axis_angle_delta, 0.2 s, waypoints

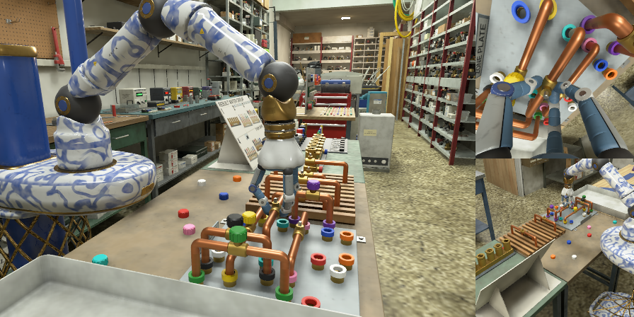R 628 -92 72, 6 0 -100, 100 0 6, 11, tips 0 -30 146, 4 2 146, -6 3 145. Base. Camera 738 -719 338, -30 92 -24, 95 31 -1

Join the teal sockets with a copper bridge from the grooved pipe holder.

position: 0.0 0.1 -0.9; rotation: -0.34 0.88 0.32 1.5; gripper: 2.0; thumb: 0.0 2.1 -0.9; index: -2.4 -1.4 -2.1; middle: 2.4 -1.3 -1.9
base: 0.0 0.0 0.0
